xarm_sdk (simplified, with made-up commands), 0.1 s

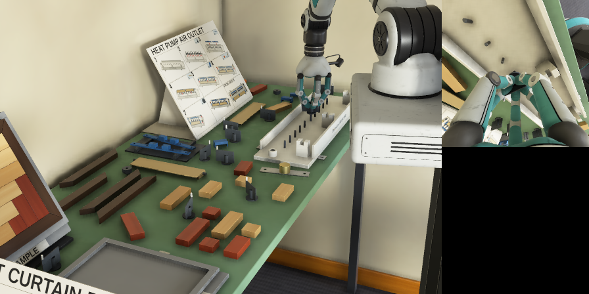R 271 -550 70, 1 7 -100, 26 96 7, 11, tips 0 -13 145, 11 -5 146, 8 11 146, -8 11 146, -12 -6 145. Base. Camera 191 1220 688, 19 -90 -40, -98 -19 -3
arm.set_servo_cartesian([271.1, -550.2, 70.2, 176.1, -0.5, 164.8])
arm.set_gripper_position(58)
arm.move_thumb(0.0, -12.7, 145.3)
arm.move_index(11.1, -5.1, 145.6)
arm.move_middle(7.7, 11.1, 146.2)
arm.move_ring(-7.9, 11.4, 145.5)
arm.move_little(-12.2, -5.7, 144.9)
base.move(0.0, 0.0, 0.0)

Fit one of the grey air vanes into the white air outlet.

arm.set_servo_cartesian([270.9, -549.8, 65.8, 176.2, -0.4, 164.7])
arm.set_gripper_position(0)
arm.move_thumb(0.0, -12.0, 145.4)
arm.move_index(9.3, -3.4, 144.4)
arm.move_middle(5.6, 8.0, 144.5)
arm.move_ring(-6.4, 8.8, 144.2)
arm.move_little(-11.1, -3.9, 144.4)
